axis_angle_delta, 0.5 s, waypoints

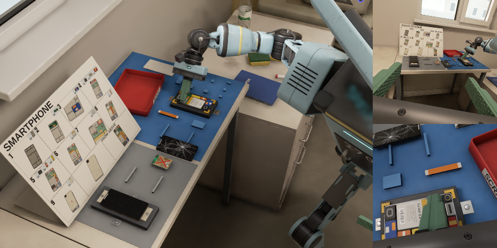R 239 -648 42, 55 26 -80, 42 -91 0, 0. L 411 107 252, 17 -98 -7, -98 -16 -9, 110. Base. Camera 986 257 1081, -45 -54 -71, -76 65 -1

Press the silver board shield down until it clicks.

right position: -0.1 0.1 -1.0; rotation: 0.28 0.95 -0.12 0.1; gripper: 0.1
left position: 0.0 0.0 0.0
base: 0.0 0.0 0.0
